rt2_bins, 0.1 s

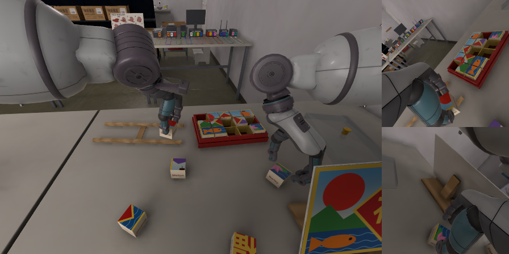R 440 -368 70, 0 -1 -100, -96 -28 0, 52, tips 21 21 153, 30 94 155, 6 94 155. L 671 -97 114, 0 10 -100, -80 59 6, 39, tips 21 -28 153, 30 -88 155, 6 -88 155. Base. Camera 267 -28 430, 73 -25 -63, -33 -94 0

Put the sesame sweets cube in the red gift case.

0 128 128 128 128 128 128 142 128 128 128 128 128 128 128 128 128 134 115 128 131 128 105 201 128 128 128 128 128 128 128 128 128 128 128 128
